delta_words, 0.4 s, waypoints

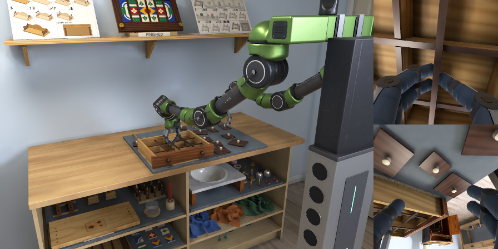R 190 585 1726, -19 87 -46, 92 -1 -39, 83, tips 0 -51 146, 12 49 147, -12 50 146. L -93 645 1577, -9 99 -5, 89 10 45, 1, tips 0 10 144, 12 -8 146, -12 -8 146. Base. Camera 723, 0 32 95, 100 1 0

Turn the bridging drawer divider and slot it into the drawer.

R right 0 tipaway 0 open 1t500500500i500500500m500501501 L right 1 down 14 tipaway 0 close 1t500474485i500530481m500529483 B500500500
